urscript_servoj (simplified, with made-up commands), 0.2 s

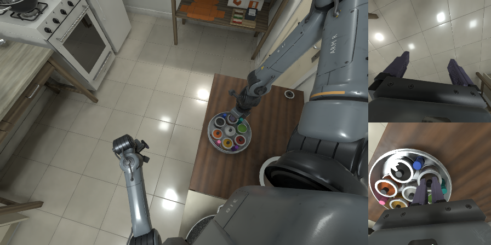R joints -51 125 -21 125 -12 -13 -48, 222 -455 72, 0 0 -100, -10 -99 0, 15. L joints 13 -6 -29 82 12 -96 18, 462 33 14, 0 0 -100, 0 100 0, 94. Torso joints 557. Base. Camera 199 -40 804, 25 -26 -93, -72 -69 0
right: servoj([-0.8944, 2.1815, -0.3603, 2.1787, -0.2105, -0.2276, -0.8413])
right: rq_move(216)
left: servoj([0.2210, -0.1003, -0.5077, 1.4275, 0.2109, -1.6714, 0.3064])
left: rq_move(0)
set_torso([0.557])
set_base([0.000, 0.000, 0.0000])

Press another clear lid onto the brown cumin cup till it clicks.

right: servoj([-0.8982, 2.1805, -0.3560, 2.1769, -0.2112, -0.2280, -0.8413])
right: rq_move(232)
set_base([0.000, 0.000, 0.0003])
